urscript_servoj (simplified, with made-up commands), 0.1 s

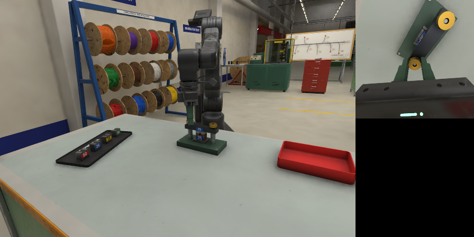R joints 16 29 74 0 77 75, 526 -206 1017, 0 0 -100, 100 -2 0, 27. Torso joints 391. Base. Camera 1241 -298 1257, -95 6 -30, 8 100 -5
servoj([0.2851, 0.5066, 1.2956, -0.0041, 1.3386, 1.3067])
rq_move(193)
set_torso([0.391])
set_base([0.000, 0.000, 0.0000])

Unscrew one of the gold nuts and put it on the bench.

servoj([0.2864, 0.5099, 1.2895, -0.0027, 1.3443, 0.7814])
rq_move(255)
